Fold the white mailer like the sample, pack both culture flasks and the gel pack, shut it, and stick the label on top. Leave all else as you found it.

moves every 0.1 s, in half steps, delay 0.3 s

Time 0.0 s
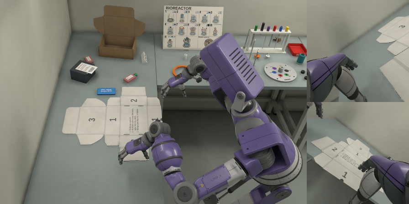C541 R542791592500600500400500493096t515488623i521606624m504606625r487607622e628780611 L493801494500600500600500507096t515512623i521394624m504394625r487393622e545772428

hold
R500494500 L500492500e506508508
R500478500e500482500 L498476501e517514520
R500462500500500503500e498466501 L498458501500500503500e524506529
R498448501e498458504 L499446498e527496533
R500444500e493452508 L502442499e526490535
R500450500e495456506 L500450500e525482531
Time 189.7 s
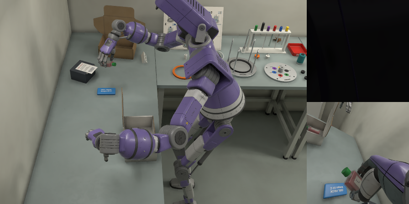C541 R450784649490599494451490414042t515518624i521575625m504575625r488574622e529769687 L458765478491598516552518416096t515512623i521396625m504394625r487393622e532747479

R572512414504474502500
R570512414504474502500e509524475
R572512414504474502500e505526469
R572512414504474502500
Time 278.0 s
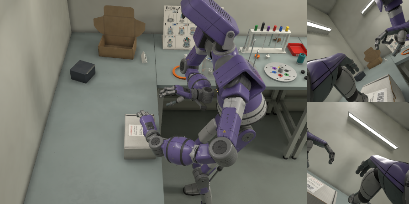C541 R529786578415553494447415496060t515510625i523584625m506584625r490540566e566788656 L506789537476572565524569432069t515495625i521412626m504411626r488411622e581744459

L552476432
L548478438
L530486462
L512496486
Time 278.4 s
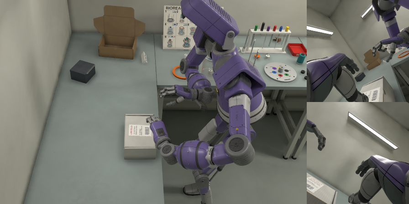C541 R529786578415553493447415496060t515510625i523584625m506584625r490540566e566788656 L517784523476572565524570432070t515496625i521411626m504411626r488410622e594734454

hold
hold
hold
hold
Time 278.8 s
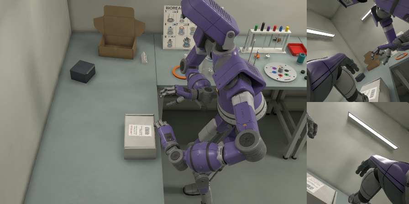C541 R529786578415553494447415496060t515510625i523584625m506584625r490540566e566788656 L524781514476572565524570432070t515496625i521411626m504411626r488410622e600727453

hold
hold
hold
hold
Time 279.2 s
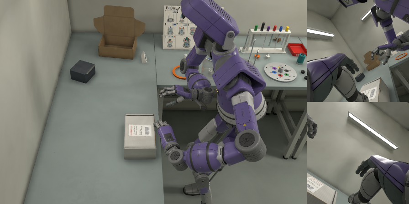C541 R529786578415553494447415496060t515510625i523584625m506584625r490540566e566788656 L524781514476572565524570432070t515496625i521411626m504411626r488410622e600727453

hold
hold
hold
hold
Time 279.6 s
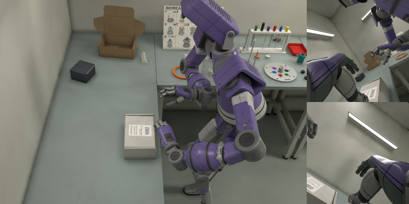C541 R529786578415553494447415496060t515510625i523584625m506584625r490540566e566788656 L524781514476572565524570432070t515496625i521411626m504411626r488410622e600727453

done
